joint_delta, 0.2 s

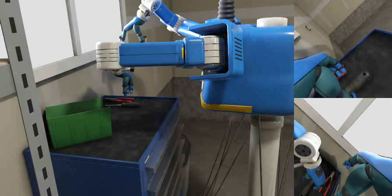R joints 86 61 -44 121 -103 104 -107, 498 -112 319, 0 0 -100, 100 0 0, 96, tips 15 -12 123, 21 106 124, 4 106 125. L joints 86 39 -83 93 105 -46 -21, 531 -74 83, 0 2 -100, -9 100 2, 55, tips 15 -12 124, 21 -82 126, 4 -82 126. Torso joints 688. Camera -3 1090 461, 33 -89 -31, -94 -33 -7

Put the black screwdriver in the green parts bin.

R501499500500500501501500 L492484503494494512498501t500500500i500500500m500500500
